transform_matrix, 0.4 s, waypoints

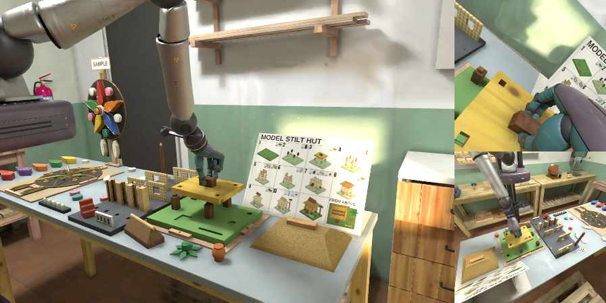R 535 -131 130, 0 0 -100, 100 -1 0, 20, tips 15 29 124, 24 63 125, 7 63 126, -10 43 56, -22 42 51. Base. Camera -244 -718 455, 82 53 -23, 54 -84 -4
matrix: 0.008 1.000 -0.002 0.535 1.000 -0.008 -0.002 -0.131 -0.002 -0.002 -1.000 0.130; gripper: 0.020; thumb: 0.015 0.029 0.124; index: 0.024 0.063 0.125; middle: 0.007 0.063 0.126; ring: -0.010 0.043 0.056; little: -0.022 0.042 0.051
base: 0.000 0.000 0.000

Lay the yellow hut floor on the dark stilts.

matrix: 0.017 1.000 -0.002 0.567 1.000 -0.017 -0.001 -0.074 -0.001 -0.002 -1.000 0.118; gripper: 0.005; thumb: 0.017 0.050 0.117; index: 0.023 0.054 0.122; middle: 0.006 0.052 0.121
